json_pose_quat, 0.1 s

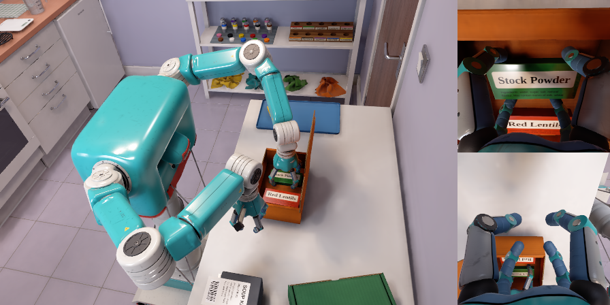R 425 -220 136, 1 0 -100, -69 73 0, 45, tips 0 -29 123, 29 0 123, 0 29 123, -29 0 123. L 486 54 15, -1 0 -100, 73 68 0, 83, tips 0 52 124, 50 0 123, 0 -44 123, -43 0 123. Base. Camera 592 -751 973, -25 66 -71, 96 24 -11
{"right": {"position": [0.425, -0.220, 0.136], "rotation": [0.002, -0.370, 0.929, -0.002], "gripper": 0.045, "thumb": [0.000, -0.029, 0.123], "index": [0.029, 0.000, 0.123], "middle": [0.000, 0.029, 0.123], "ring": [-0.029, 0.000, 0.123]}, "left": {"position": [0.486, 0.054, 0.015], "rotation": [0.004, -0.400, -0.917, 0.001], "gripper": 0.083, "thumb": [0.000, 0.052, 0.124], "index": [0.050, 0.000, 0.123], "middle": [0.000, -0.044, 0.123], "ring": [-0.043, 0.000, 0.123]}, "base": [0.000, 0.000, 0.000]}

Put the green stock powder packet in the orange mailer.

{"left": {"rotation": [0.005, -0.400, -0.917, 0.000], "gripper": 0.101, "thumb": [0.000, 0.058, 0.124], "index": [0.057, 0.000, 0.123], "middle": [0.000, -0.057, 0.123], "ring": [-0.058, 0.000, 0.123]}}
